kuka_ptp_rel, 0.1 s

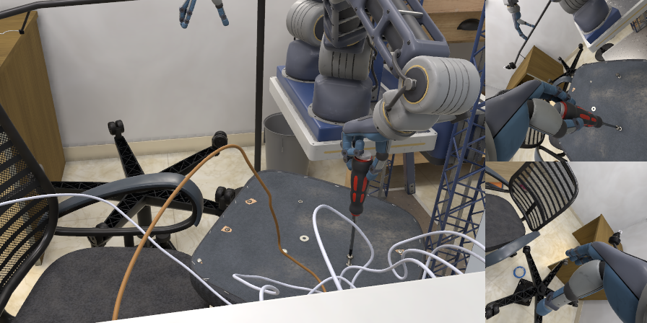R joints -19 -14 11 132 -29 32 50, 521 8 951, 0 0 -100, 100 0 0, 81, tips 13 -10 103, 18 89 104, 3 90 105, -11 90 102. L joints 61 43 -32 76 -145 -106 15, 336 579 866, 3 -4 -100, -36 93 -5, 21, tips 13 -20 104, 21 -53 105, 6 -55 105, -8 -36 47. Torso joints 360. Camera 651 1224 1289, -16 -84 -51, -98 18 1

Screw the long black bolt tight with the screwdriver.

L: PTP_REL {A1 -0.55, A2 -2.04, A3 -2.19, A4 4.68, A5 5.76, A6 4.57, A7 7.37}
L: GRIP(6.6)
